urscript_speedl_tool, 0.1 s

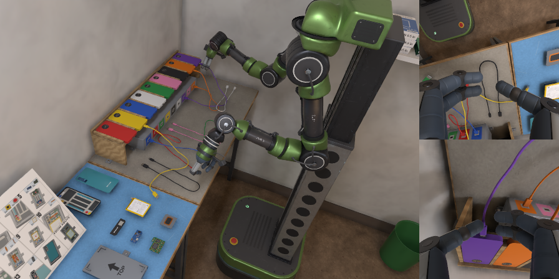R 54 939 1635, -31 95 11, -12 7 -99, 16, tips 0 -16 129, 12 16 131, -12 17 131. L 55 941 822, -7 100 2, -67 -3 -74, 18, tips 0 18 129, 12 -17 131, -12 -17 131. Base. Camera 1063, 6 68 73, 100 -9 0

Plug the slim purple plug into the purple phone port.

speedl(in_tool([-0.019, 0.002, -0.003, -0.01, 0.29, 0.12]), a=5) # right
rq_move(223) # right
set_thumb([0.000, 0.000, 0.000]) # right
set_index([0.000, 0.000, 0.000]) # right
set_middle([0.000, 0.000, 0.000]) # right
speedl(in_tool([0.000, 0.000, 0.000, 0.00, 0.00, 0.00]), a=5) # left
rq_move(218) # left
set_thumb([0.000, 0.000, 0.000]) # left
set_index([0.000, 0.000, 0.000]) # left
set_middle([0.000, 0.000, 0.000]) # left
set_base([0.000, 0.000, 0.00])
